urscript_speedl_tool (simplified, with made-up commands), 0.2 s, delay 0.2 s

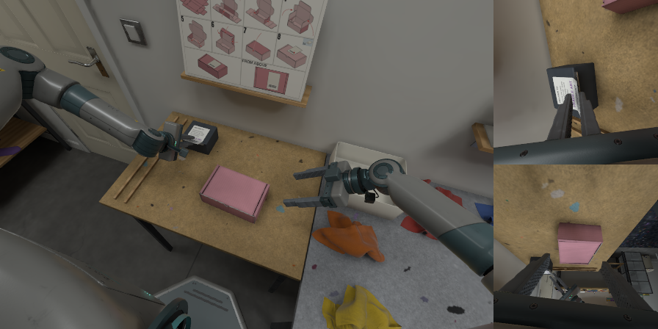R 152 618 345, -72 66 24, -40 -10 -91, 100. L -221 692 607, 24 71 66, -24 71 -67, 14. Base. Camera 791, 1 82 58, 100 -1 0

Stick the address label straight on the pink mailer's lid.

right: speedl(in_tool([0.000, 0.000, 0.000, 0.00, 0.00, 0.00]), a=5)
right: rq_move(55)
left: speedl(in_tool([-0.003, 0.002, 0.000, 0.00, 0.00, 0.00]), a=5)
left: rq_move(248)
set_base([0.000, 0.000, 0.00])
